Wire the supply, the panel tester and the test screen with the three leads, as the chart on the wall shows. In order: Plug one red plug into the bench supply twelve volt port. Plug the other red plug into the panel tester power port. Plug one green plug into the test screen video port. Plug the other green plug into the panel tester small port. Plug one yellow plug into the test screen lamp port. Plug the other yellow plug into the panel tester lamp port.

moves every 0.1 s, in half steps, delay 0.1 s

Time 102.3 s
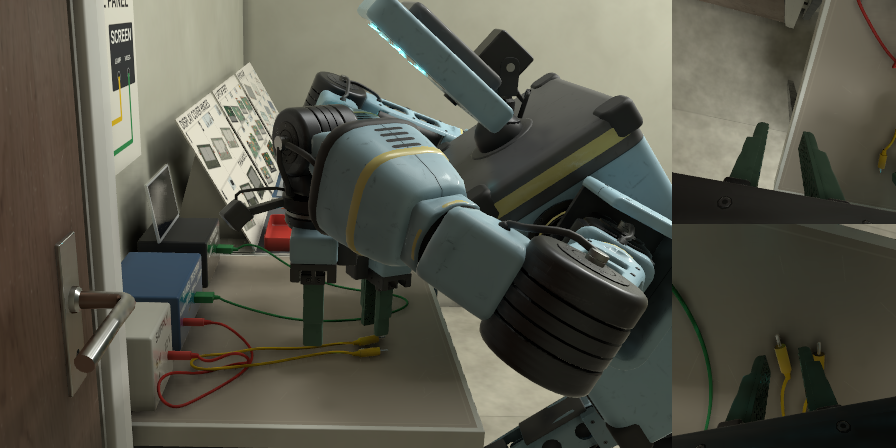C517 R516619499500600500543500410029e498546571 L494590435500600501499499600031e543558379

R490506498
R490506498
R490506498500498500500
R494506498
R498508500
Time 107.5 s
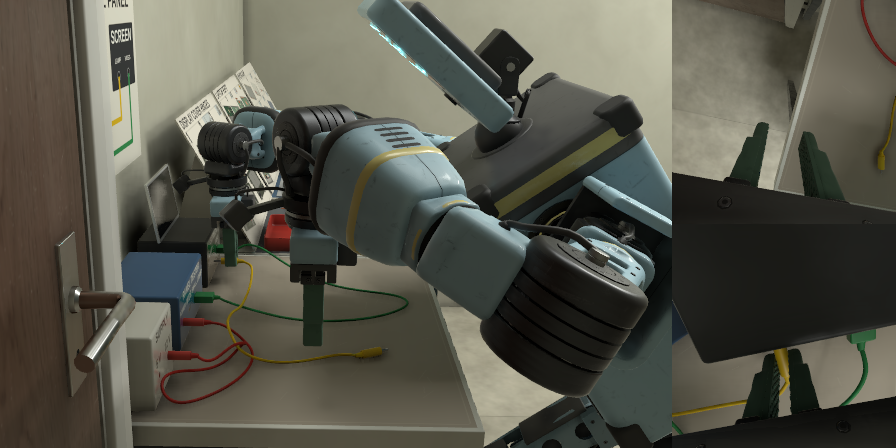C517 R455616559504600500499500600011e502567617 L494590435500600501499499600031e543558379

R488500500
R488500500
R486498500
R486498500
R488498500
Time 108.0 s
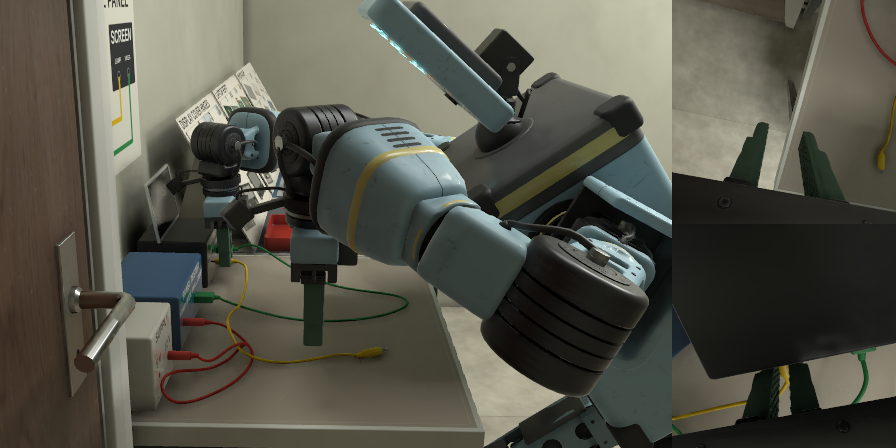C517 R452617559504600500498500600011e501568615 L494590435500600501499499600031e543558379

R488498500
R486498500
R484498500
R482500500
R480500500
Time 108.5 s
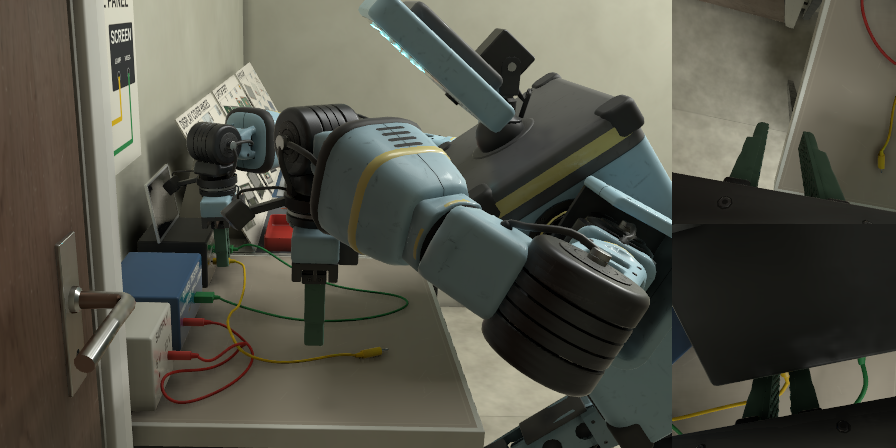C517 R451617559506600501498500600011e500568614 L495590435500600501499499600031e543558379

R484498500
R480498500
R478498500
R496502500500500502500
R496500500498500504500
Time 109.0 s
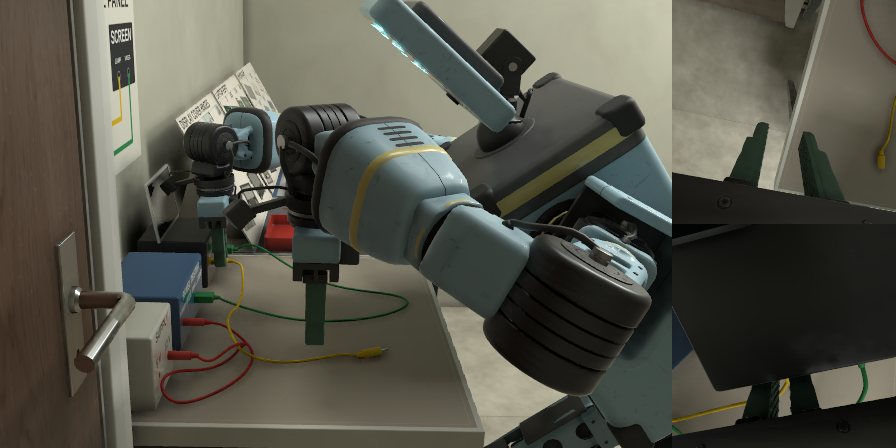C517 R450617559506600501498499600011e500568613 L495590435499600501499499600031e543558379

hold
hold
R494500498500500502500
hold
R496500498500500504500
R498498498
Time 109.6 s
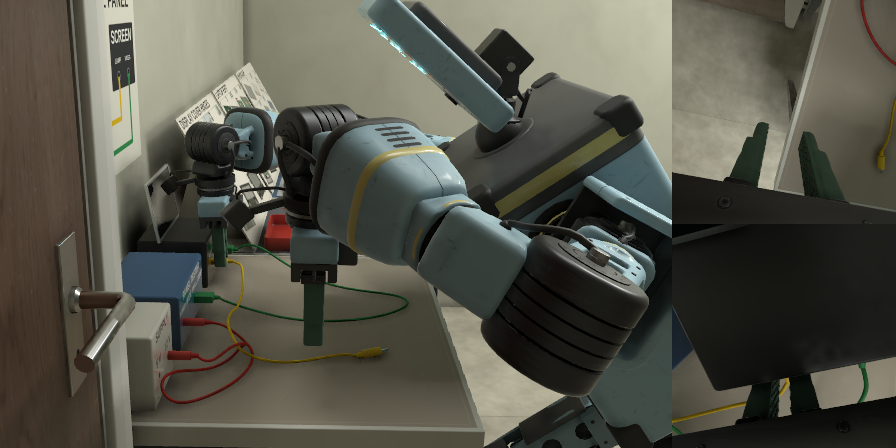C517 R450617559505600500499500600011e500568614 L494590435500600501499499600031e543558379

R500498500
R502498498
hold
hold
R502498498498500500513 L504504510500514500500
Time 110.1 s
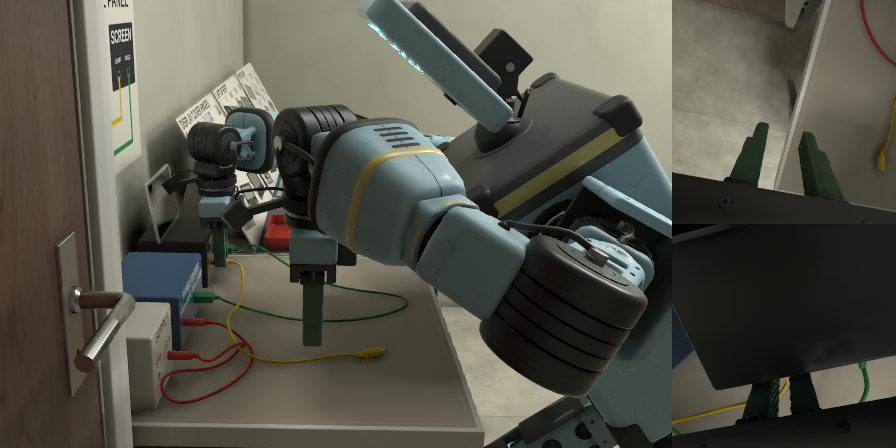C517 R450617559504600500499500600011e500568614 L494590435500600501499499600031e543558379

R502494500 L510506520500530500500
R504480500 L515510534500548500500
R510464502 L517514544500562500500
R530446511 L521516550500572498500
R552436523500500502504 L523516552500578498500e472494518
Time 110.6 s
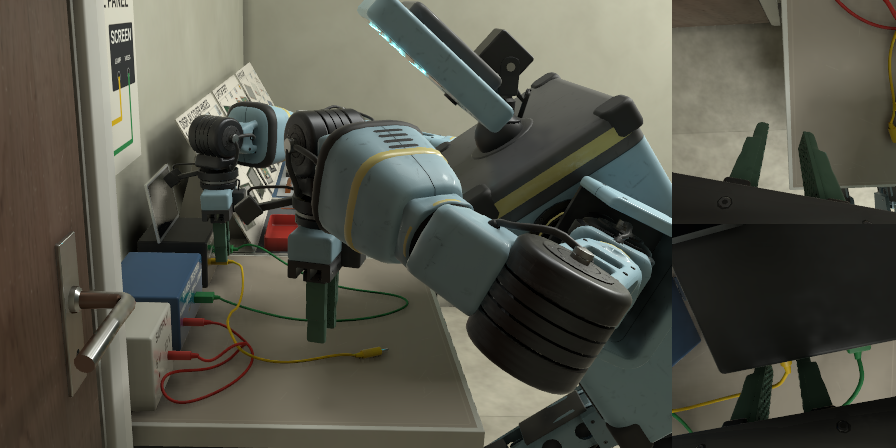C517 R451613559504600499499501600024e501566615 L497593442500600500532500595031e540558381

R573442539 L523518554500580500500e472494518
R591454550500500502500 L523516554500578500500e468494521
R599460554 L521516554500578500500e466498521
R599462552500500502504 L521516554500578500500e464496525
R593464550 L523518554500578498500
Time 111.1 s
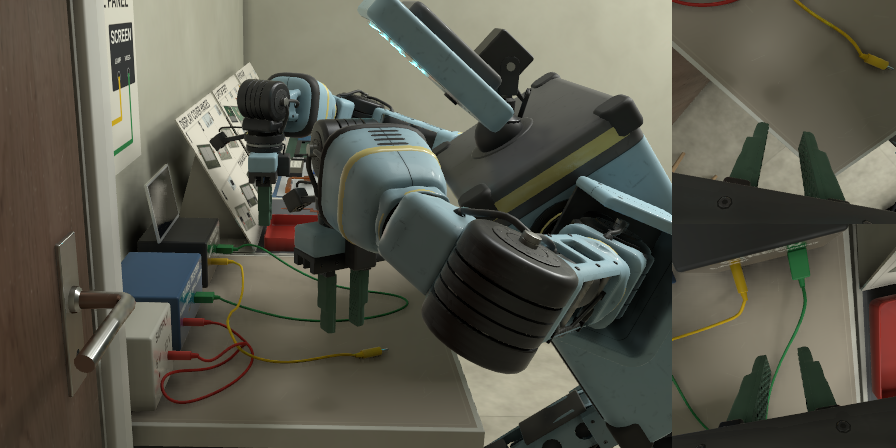C517 R472598569501600499499501600028e512561632 L503597456500600500588500548031e531557386

R583468545500502500500 L523518554500578498500
R563476535 L521518554502580500500
R544484523 L521516554502580500500e459500539
R522492510 L521516552500578500500
R508498504 L521518554500578500500
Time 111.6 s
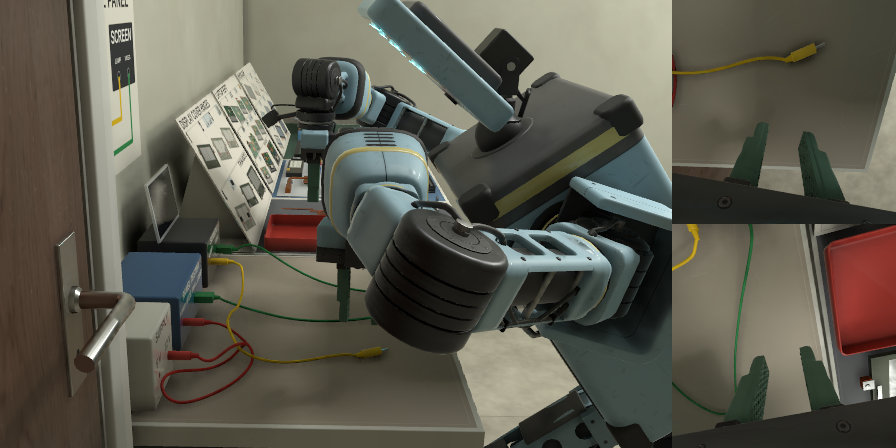C517 R492591579499600499499501600032e526559644 L509602471500600500597500475031e520557396

L521518554500578500500
L523520552500578498497e459508549
Re502494500 L521534548500570500500
L517550540500558500500
L510552524502536500500
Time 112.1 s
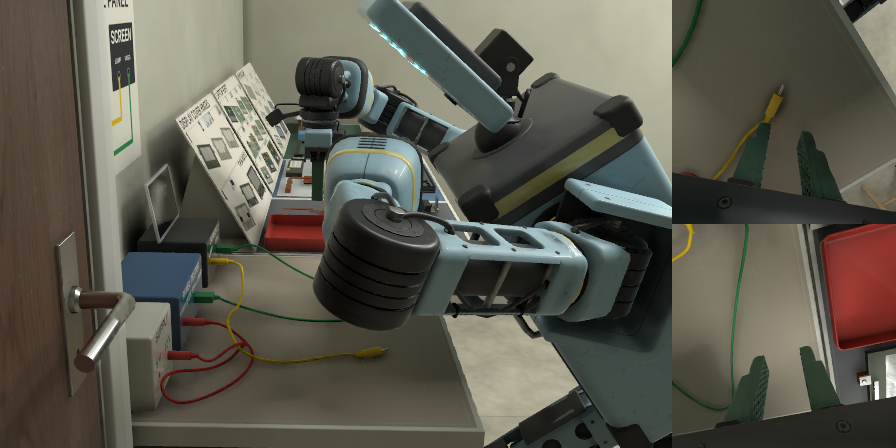C517 R493590580500600499499501600032e526559644 L515608486500600499556500417028e508560409

L504546508502514500500
L502526502
L500508500500500500500
hold
hold
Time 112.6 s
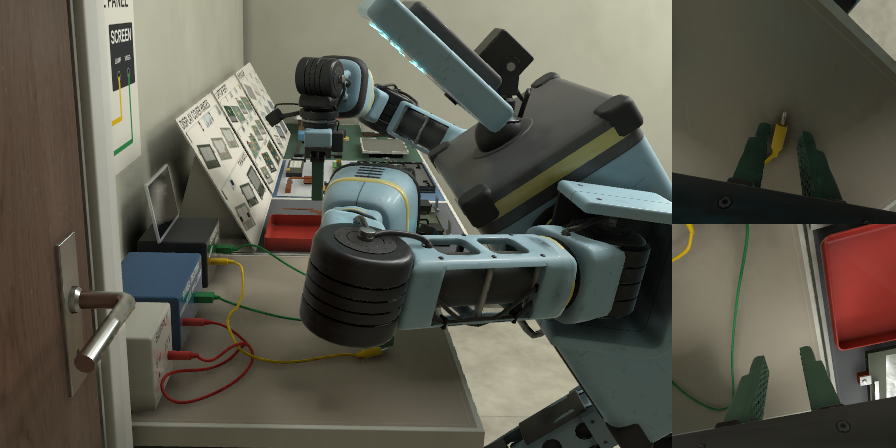C517 R493590580500600499499501600032e526559644 L516617489500600500542500409028e505566413

hold
L496502500
L492506498
L490506496500498500500
L490506496
L492506498
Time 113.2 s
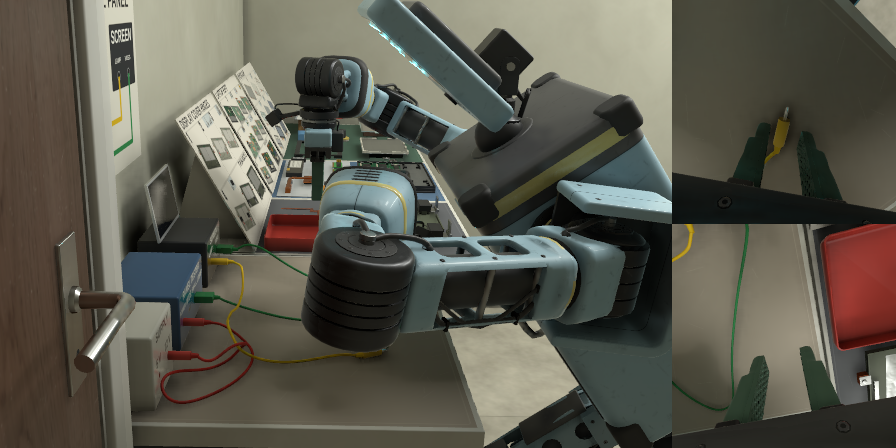C517 R492590580500600499499501600032e526559644 L515618488500600500543500410028e505567412

L492506498
L492506498500498500500
L494508498
L498510500
L500510500
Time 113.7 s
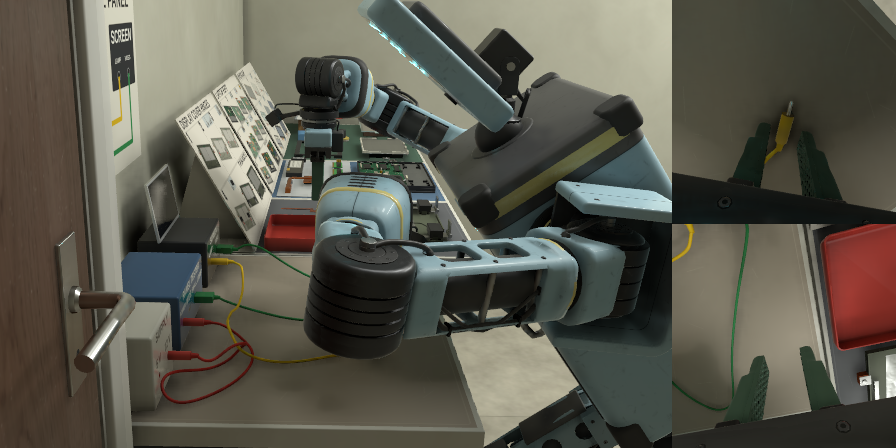C517 R493590580500600499499501600032e526559644 L513620488500600500544500410028e505568411

L500510500
L500512500
L500512500
hold
hold
